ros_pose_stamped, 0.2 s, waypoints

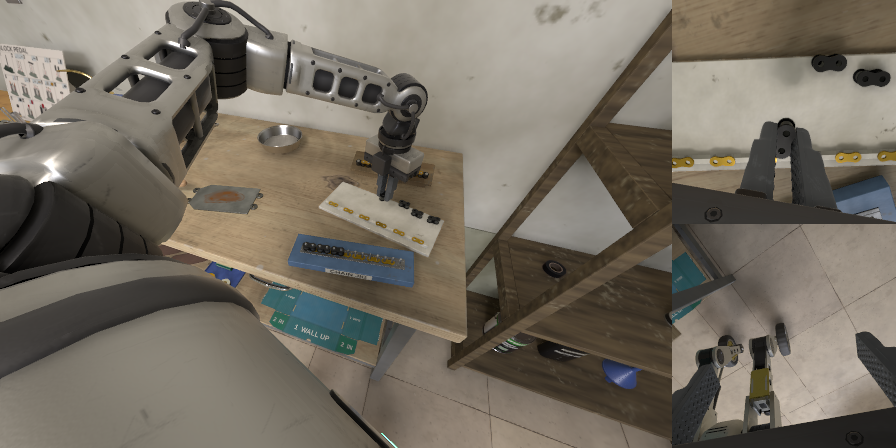R 373 -279 235, 0 0 -100, 0 -100 0, 110. L 506 226 69, 0 0 -100, -16 -99 0, 13. Base. Head 39 48. Camera 102 49 429, 53 42 -74, 62 -78 0
right_pose: {position: {x: 0.3726, y: -0.2795, z: 0.2354}, orientation: {x: -1.000, y: 0.000, z: 0.000, w: 0.000}}
right_gripper: {position: 0.1100}
left_pose: {position: {x: 0.5062, y: 0.2257, z: 0.0686}, orientation: {x: -0.997, y: 0.079, z: -0.002, w: 0.002}}
left_gripper: {position: 0.0126}
base: {forward: 0.0000, left: 0.0000, turn_left: 0.000}
head: {pan: 0.674, tilt: 0.832}

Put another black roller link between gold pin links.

right_pose: {position: {x: 0.3726, y: -0.2793, z: 0.2354}, orientation: {x: -1.000, y: 0.000, z: 0.000, w: 0.000}}
left_pose: {position: {x: 0.4759, y: 0.2209, z: 0.0695}, orientation: {x: -0.988, y: 0.156, z: 0.001, w: -0.001}}
left_gripper: {position: 0.0000}
base: {forward: -0.0002, left: 0.0000, turn_left: 0.000}
